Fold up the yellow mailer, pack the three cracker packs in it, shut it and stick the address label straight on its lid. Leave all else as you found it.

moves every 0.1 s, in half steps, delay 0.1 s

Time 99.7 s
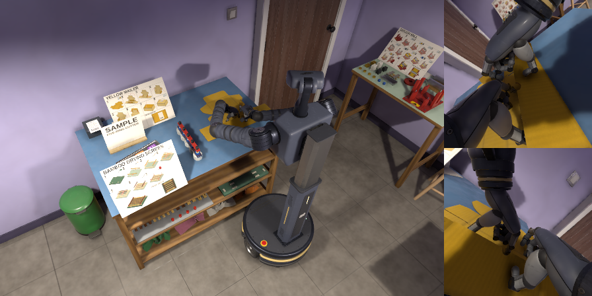C548 R536886680481590539462457582030t515516607i516579609m506544574r490540566l479539560e634854653 L519894676500600503423502436070t513512621i515398625m506457574r490460566l478461559e491831586

Rt502499502
R499518516t502499503 Lt506496501
R509488502
R521456483t501499503 Lt506496501
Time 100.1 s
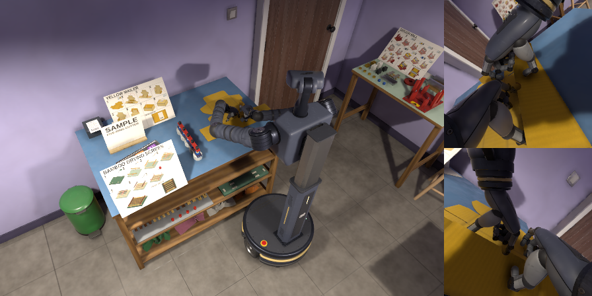C548 R536885680482590539462457582031t516515607i516579609m506544574r490540566l479539560e634854653 L519894676500600503423502436070t513513622i515398625m506457574r490460566l478461559e491830586

R535440462502498500500e527492511 Lt504496501
R547436450500496500500e533490512 Lt499495501
R555436458500496500500e539488512 Lt503495501
R559438471t499500499e539486512
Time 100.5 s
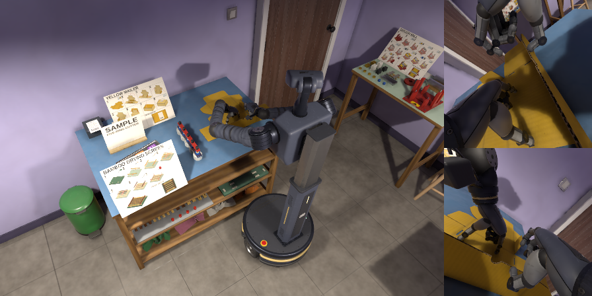C548 R545872671481590540461456581032t517514610i516579609m506544574r490540566l479539560e640853655 L519894676501600503423503436070t514513621i516398625m506457574r490460566l478461559e491830586

R559450480496504499500e533490510 Lt503496502
R556468482489510498500t499500498 Lt505496502
R549494482485518497500 Lt503495502i502510502
R545514482481524496500 Lt505495501
